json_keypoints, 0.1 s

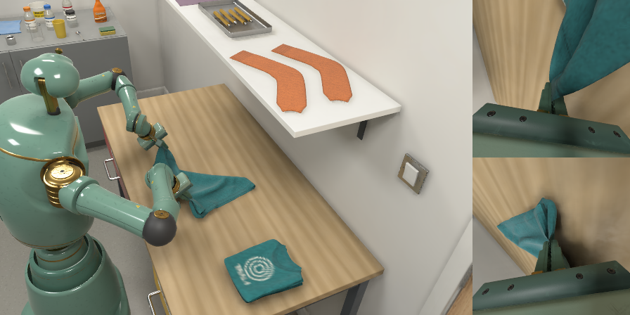R 478 -151 63, 51 25 -82, -85 -1 -53, 4. L 482 167 65, 52 21 -83, -85 0 -53, 3. Base. Camera 163 -1237 1142, 33 71 -62, 92 -40 3
{"right": {"points": [416.4, -181.8, 161.5, 487.7, -151.2, 69.2, 467.7, -151.3, 56.7]}, "left": {"points": [419.3, 142.5, 164.6, 472.1, 167.2, 59.1, 491.1, 167.4, 71.1]}, "base": [0.0, 0.0, 0.000]}

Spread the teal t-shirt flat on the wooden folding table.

{"right": {"points": [408.7, -181.8, 150.4, 474.9, -155.0, 53.3, 456.8, -155.1, 43.2]}, "left": {"points": [412.5, 143.7, 151.8, 461.5, 169.7, 44.9, 478.9, 169.8, 54.8]}, "base": [0.2, 0.1, 0.000]}
